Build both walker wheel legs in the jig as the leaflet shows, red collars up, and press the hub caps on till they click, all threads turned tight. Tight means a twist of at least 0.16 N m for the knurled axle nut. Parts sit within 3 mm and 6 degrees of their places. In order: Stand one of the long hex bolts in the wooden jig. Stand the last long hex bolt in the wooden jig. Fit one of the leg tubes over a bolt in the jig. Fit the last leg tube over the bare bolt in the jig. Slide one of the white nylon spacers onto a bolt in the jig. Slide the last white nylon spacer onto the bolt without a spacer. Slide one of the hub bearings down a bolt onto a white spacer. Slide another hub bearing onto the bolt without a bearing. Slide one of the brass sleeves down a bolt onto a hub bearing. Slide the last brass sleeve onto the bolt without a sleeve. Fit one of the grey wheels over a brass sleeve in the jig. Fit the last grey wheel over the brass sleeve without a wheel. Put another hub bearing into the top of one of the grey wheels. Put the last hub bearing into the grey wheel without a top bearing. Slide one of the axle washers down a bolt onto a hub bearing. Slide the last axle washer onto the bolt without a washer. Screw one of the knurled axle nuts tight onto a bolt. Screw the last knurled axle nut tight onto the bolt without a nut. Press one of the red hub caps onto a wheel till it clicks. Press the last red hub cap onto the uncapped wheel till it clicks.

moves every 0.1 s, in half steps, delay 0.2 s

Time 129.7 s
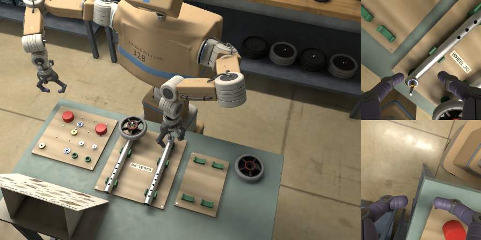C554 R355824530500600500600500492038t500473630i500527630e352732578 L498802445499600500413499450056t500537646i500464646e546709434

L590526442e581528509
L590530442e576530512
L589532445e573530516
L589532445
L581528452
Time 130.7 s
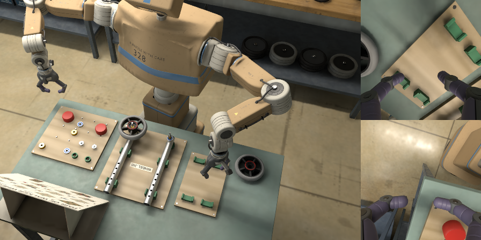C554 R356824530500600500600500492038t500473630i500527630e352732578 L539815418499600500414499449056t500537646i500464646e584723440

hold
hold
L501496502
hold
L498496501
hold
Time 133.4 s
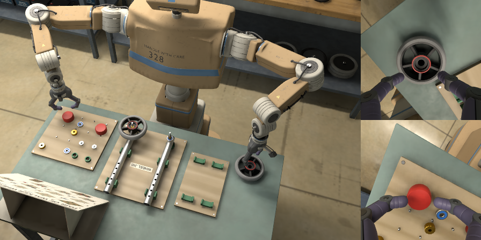C554 R375824505500600500599500514038t500473630i500527630e361732551 L578817435500600500425500434056t500537646i500464646e616724465

L500534500498506501500e497528492
L501528502e501524496
L501518502
hold
hold
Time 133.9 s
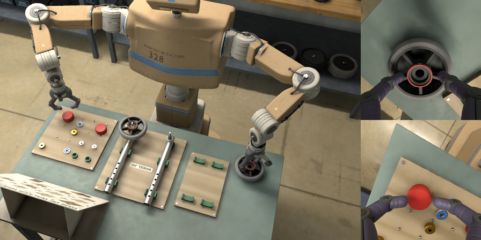C554 R375824505500600500599500514038t500473630i500527630e361732551 L578828434500600500418500443056t500537646i500464646e615732463

hold
hold
hold
L503498503
hold
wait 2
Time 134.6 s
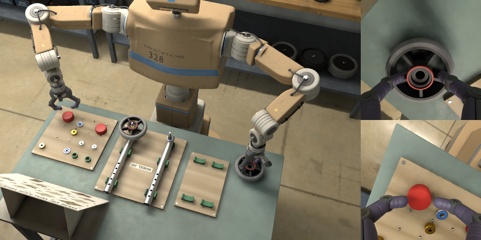C554 R375824505500600500599500514038t500473630i500527630e361732551 L579829434500600500418500442056t500537646i500464646e615733463

Lt500495500i500505500
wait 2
Lt500496500i500505500
Lt500496500i500505500
Lt500496500
Lt500496500i500505500
Lt500499500i500502500
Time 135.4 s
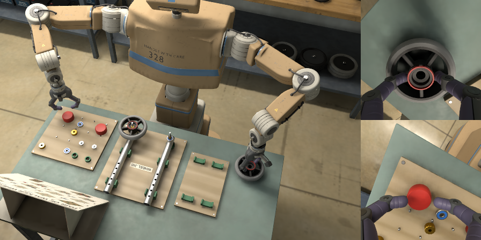C554 R375824505500600500599500514038t500473630i500527630e361732551 L579829434500600500418500442042t500529646i500471647e616733463

Lt500488497i500518495
Lt500477492i500534486
Lt500469487i500544478
Lt500472489i500540481
L503484501t500478492i500533487
L503460501t500484495i500524492
L497440503t500486496i500521494
L489430506t500484495i500524492
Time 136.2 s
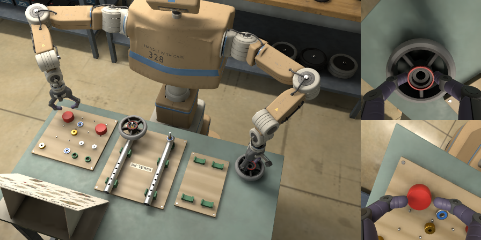C554 R375824505500600500599500514038t500473630i500527630e361732551 L579828434500600500418500442037t500527645i500473646e616733463

L474428511t500481494i500529490
L453432516t500478492i500533487e474462486
L432436523t500475491i500537484e456448477
L419442529t500472489i500540481e444446472
L412446532t500469487i500544478e436442473
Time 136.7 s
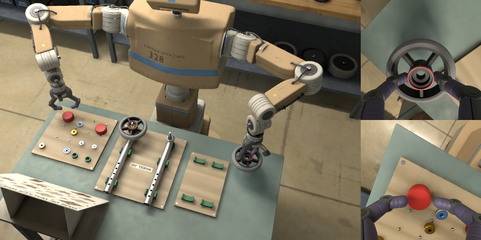C554 R375824505500600500599500514038t500473630i500527630e361732551 L572811436500600499418500442037t500527645i500473646e615726464

L408450533e428440476
L406452534e423446478
L404458534e418460477
L400466536e413468479
L400476536e409474480
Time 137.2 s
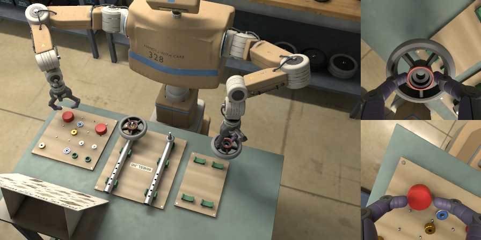C554 R375824505500600500599500514038t500473630i500527630e361732551 L549799444501600499418500442037t500526645i500473646e599711458

L400484536e406482483
L400490536e403490486
L398498536501502502500e398496492
L400502536e398500498
L402504535e400504504
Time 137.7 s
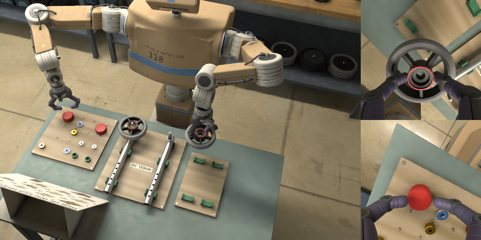C554 R375824505500600500599500514038t500473630i500527630e361732551 L522794453501600500418501442037t500526645i500473646e575705453

L402502535e400508510
L412502534e412508515
L431502527e430506517
L457500517
L485498507
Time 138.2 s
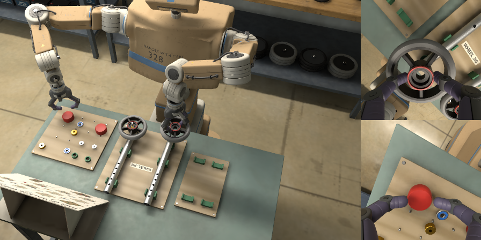C554 R375824505500600500599500514038t500473630i500527630e361732551 L497796461501600500418501443037t500526645i500473646e550706455

hold
hold
hold
hold
hold
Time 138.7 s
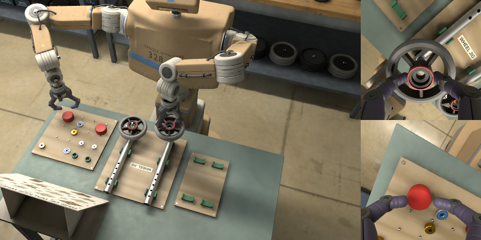C554 R375824505500600500599500514038t500473630i500527630e361732551 L494796462500600500418500443037t500526645i500473646e544706457

L504498501
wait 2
L503496501
hold
L503498501
L503514501
L503530501
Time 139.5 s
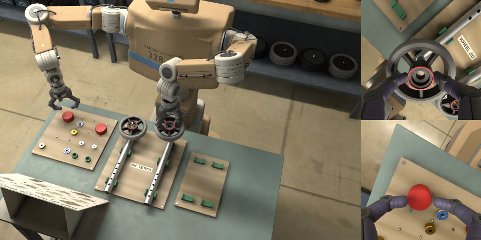C554 R375824505500600500599500514038t500473630i500527630e361732551 L494796462500600500418500443037t500526645i500473646e544706457

L503538501
L503536501
L503536503
L503532503
L503520501
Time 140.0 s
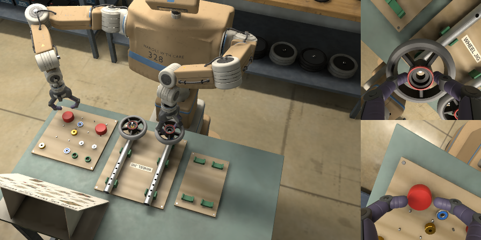C554 R375824505500600500599500514038t500473630i500527630e361732551 L494804462500600500418500443037t500526645i500473646e543711455

hold
hold
hold
L504504501
L504512501
L504516501
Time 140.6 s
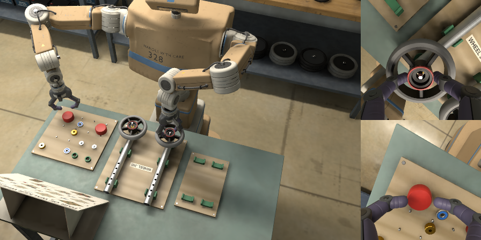C554 R375824505500600500599500514038t500473630i500527630e361732551 L494809462500600500418500443037t500526645i500473646e542714454

L503516501
hold
L503502501
hold
hold
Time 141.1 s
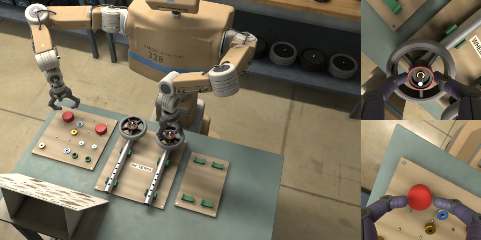C554 R375824505500600500599500514038t500473630i500527630e361732551 L494813462500600500418500443037t500526645i500473646e541717453

hold
Lt500475491i500537484
Lt500490497i500515496
Lt500501500i500499500
Lt500503500i500497500
Lt500505500i500496500
Lt500508500i500492500
Lt500508500
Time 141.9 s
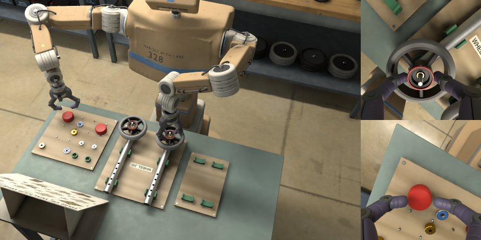C554 R375824505500600500599500514038t500473630i500527630e361732551 L494813462500600500418500443041t500529646i500471647e541717453

Lt500505500i500495500
L503496501
L503474501
L504448501
L519432487
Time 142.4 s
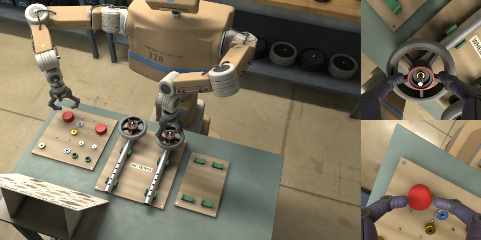C554 R375824505500600500599500514038t500473630i500527630e361732551 L494813462500600500418500443057t500537646i500464647e541717453

L536432469
L557448451
L570468438
L576478432e568486494
L576480430e565486499
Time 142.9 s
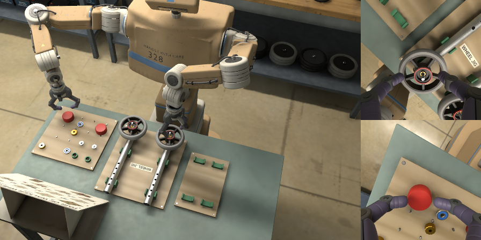C554 R375824505500600500599500514038t500473630i500527630e361732551 L500799456500600499418499443057t500537646i500464647e551708453

L575480435
L573480435
L562482445
L546486461
L525492481
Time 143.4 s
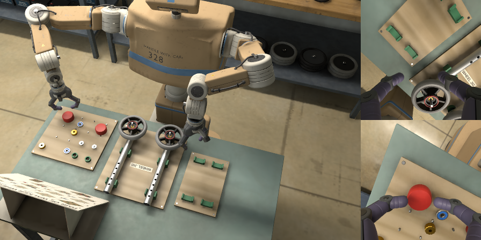C554 R375824505500600500599500514038t500473630i500527630e361732551 L519794438500600500418500443057t500537646i500464647e569705453

L511496494
hold
hold
B500501501
B497504510
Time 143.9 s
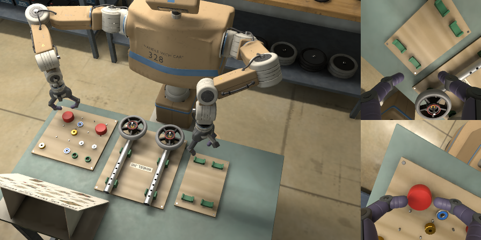C554 R375824505500600500599500514038t500473630i500527630e361732551 L525793433500600500418500443057t500537646i500464647e573705453

B493510526
B489516542
B488517546
B490515540
B495509523
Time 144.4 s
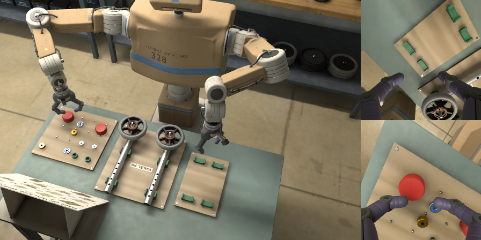C554 R381824498500600500598500520038t500473630i500527630e365732544 L536793436500600500422500438057t500537646i500464647e583705459

hold
hold
hold
hold
hold
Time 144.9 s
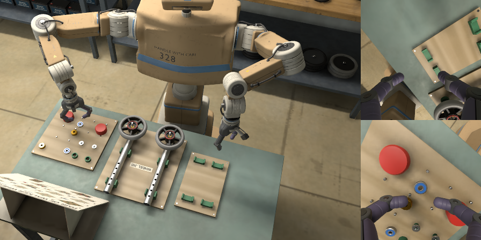C554 R390824490500600500596500528038t500473630i500527630e370732534 L549793440500600500427500432057t500537646i500464647e593705467

hold
hold
R501522502
R501548502
R501554504e501526485
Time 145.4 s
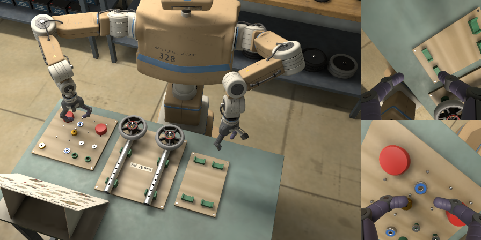C554 R390824490500600500596500528038t500473630i500527630e370732535 L549793440500600500426500432057t500537646i500464647e594705467

R501542504e502526489
R501522504
hold
hold
hold
